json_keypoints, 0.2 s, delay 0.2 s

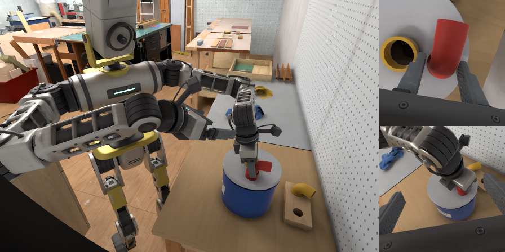R 449 116 436, -3 89 -46, 100 3 0, 110. L 489 266 222, 20 19 -96, 64 -76 -2, 44. Base. Camera 789 -189 732, -69 46 -56, 56 83 -1
{"right": {"points": [452.2, 9.4, 490.8, 383.8, 113.9, 435.6, 513.8, 118.2, 435.9]}, "left": {"points": [465.8, 243.6, 337.6, 509.9, 241.6, 221.5, 468.8, 290.3, 222.6]}, "base": [0.0, 0.0, 0.000]}

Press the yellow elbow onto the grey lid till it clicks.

{"right": {"points": [452.2, 9.3, 490.5, 383.8, 113.7, 435.4, 513.7, 118.0, 435.6]}, "left": {"points": [464.1, 242.3, 356.0, 508.0, 240.3, 239.9, 467.0, 289.1, 241.0]}, "base": [-0.1, 0.0, 0.000]}
